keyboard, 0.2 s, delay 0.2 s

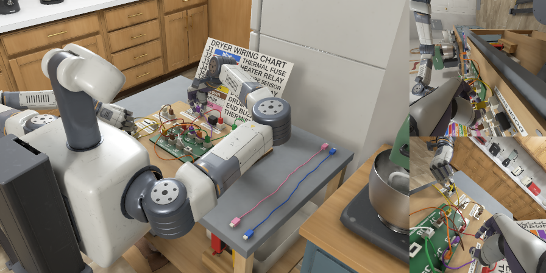R -35 666 1125, 0 100 -1, -71 0 71, 11, tips 15 29 124, 15 65 125, 7 44 74, -10 40 66, -21 39 60. L -281 725 1119, 55 62 55, -70 -1 71, 4, tips 16 -33 125, 16 -60 125, 7 -44 66, -10 -42 58, -21 -41 53. Base. Camera 789, -1 57 82, 100 2 0

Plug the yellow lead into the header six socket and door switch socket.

R> x1 L> f1 w1 k3 j2 x4
